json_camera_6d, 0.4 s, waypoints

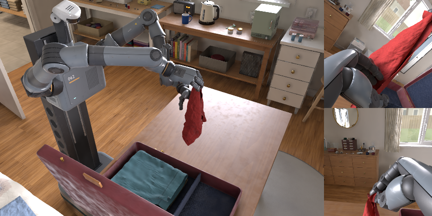R 154 -103 1113, 59 37 71, 69 21 -69, 0, tips 14 44 122, 24 50 125, 6 51 127, -13 48 121. L 114 2 1266, -35 74 -58, -93 -21 29, 30, tips 17 -24 124, 26 -70 125, 6 -70 125, -15 -70 121. Base. Camera 1054, -2 -79 -62
{"right": {"position": [0.154, -0.103, 1.113], "rotation": [0.407, -0.903, 0.135, 0.695, 0.211, -0.688], "gripper": 0.000, "thumb": [0.014, 0.044, 0.122], "index": [0.024, 0.050, 0.125], "middle": [0.006, 0.051, 0.127], "ring": [-0.013, 0.048, 0.121]}, "left": {"position": [0.114, 0.002, 1.266], "rotation": [-0.093, -0.641, -0.762, -0.932, -0.212, 0.293], "gripper": 0.030, "thumb": [0.017, -0.024, 0.124], "index": [0.026, -0.070, 0.125], "middle": [0.006, -0.070, 0.125], "ring": [-0.015, -0.070, 0.121]}, "base": [0.000, 0.000, 0.000]}

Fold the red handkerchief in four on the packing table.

{"right": {"position": [0.154, -0.103, 1.113], "rotation": [0.408, -0.903, 0.134, 0.694, 0.212, -0.688], "gripper": 0.000, "thumb": [0.021, 0.074, 0.106], "index": [0.022, 0.029, 0.114], "middle": [0.006, 0.037, 0.119], "ring": [-0.012, 0.049, 0.121]}, "left": {"position": [0.110, 0.008, 1.261], "rotation": [-0.093, -0.641, -0.762, -0.932, -0.213, 0.293], "gripper": 0.030, "thumb": [0.017, -0.023, 0.124], "index": [0.026, -0.070, 0.125], "middle": [0.006, -0.069, 0.124], "ring": [-0.015, -0.070, 0.121]}, "base": [0.000, 0.000, 0.000]}
